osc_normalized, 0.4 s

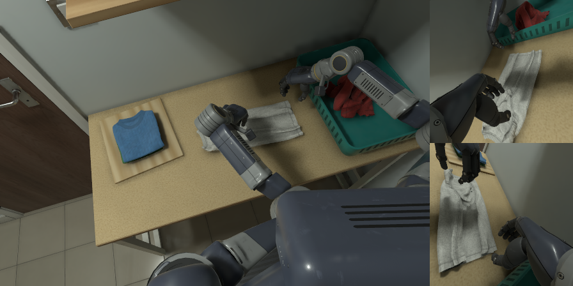R 598 -241 906, 0 0 -100, 71 70 0, 43, tips 15 17 124, 21 76 125, 4 76 126, -13 76 122, -28 78 109. L 524 -11 906, 0 0 -100, -71 71 0, 43, tips 15 -18 124, 21 -76 126, 4 -76 125, -13 -76 122, -27 -79 109. Base. Camera 86 115 1687, 46 -4 -88, -26 -96 -9

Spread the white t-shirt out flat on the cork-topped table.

[0.003, 0.004, 0.002, 0.002, 0.000, 0.021, 0.10, 0.000, 0.000, 0.000, 0.000, 0.000, 0.000, 0.000, 0.000, 0.000, 0.000, 0.000, 0.000, 0.000, 0.000, 0.000, -0.014, -0.074, 0.004, 0.001, 0.000, -0.021, 0.11, 0.000, 0.000, 0.000, 0.000, 0.000, 0.000, 0.000, 0.000, 0.000, 0.000, 0.000, 0.000, 0.000, 0.000, 0.000, 0.003, 0.000, 0.000]
